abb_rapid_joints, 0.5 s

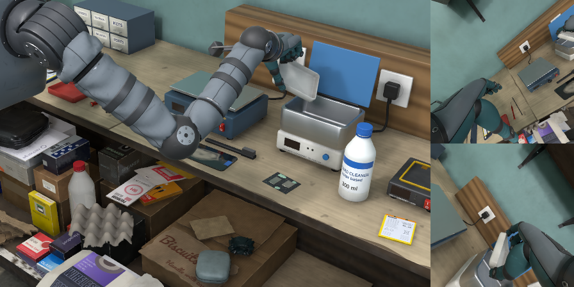R joints 26 38 3 94 46 -57 -24, 580 -341 202, 48 -12 -87, 84 33 42, 50, tips 14 2 125, 14 90 125, 6 45 63, -10 43 56, -22 42 51. L joints 116 30 -76 119 85 -102 88, 381 36 367, 0 0 -100, -100 0 0, 96, tips 15 12 123, 21 -106 124, 4 -106 125, -13 -107 122, -28 -104 102. Torso joints 755. Camera -532 -940 746, 70 50 -51, 59 -81 3
T_ROB_R: MoveAbsJ [26.5,38.4,2.7,93.7,45.5,-57.4,-23.5], vmax, fine, tool0;
T_ROB_R: g_MoveTo 50.4;
T_ROB_R: Set_thumb [14.0,2.1,124.5];
T_ROB_R: Set_index [14.2,90.1,125.2];
T_ROB_R: Set_middle [6.3,44.8,62.7];
T_ROB_R: Set_ring [-10.4,43.1,56.1];
T_ROB_R: Set_little [-22.2,41.8,51.1];
T_ROB_L: MoveAbsJ [115.7,29.6,-76.4,119.0,85.1,-101.7,87.8], vmax, fine, tool0;
T_ROB_L: g_MoveTo 96.0;
T_ROB_L: Set_thumb [15.0,12.0,123.1];
T_ROB_L: Set_index [21.1,-105.6,124.2];
T_ROB_L: Set_middle [3.9,-106.2,125.3];
T_ROB_L: Set_ring [-12.6,-106.9,121.5];
T_ROB_L: Set_little [-28.2,-104.4,102.2];
Set_torso [754.7];

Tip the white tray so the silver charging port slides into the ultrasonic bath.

T_ROB_R: MoveAbsJ [26.2,33.8,10.4,90.5,44.1,-54.7,-11.4], vmax, fine, tool0;
T_ROB_R: g_MoveTo 35.3;
T_ROB_R: Set_thumb [16.3,44.0,118.6];
T_ROB_R: Set_index [18.1,49.7,118.8];
T_ROB_R: Set_middle [6.2,44.3,62.9];
T_ROB_R: Set_ring [-10.7,42.7,55.6];
T_ROB_R: Set_little [-21.8,41.8,51.2];
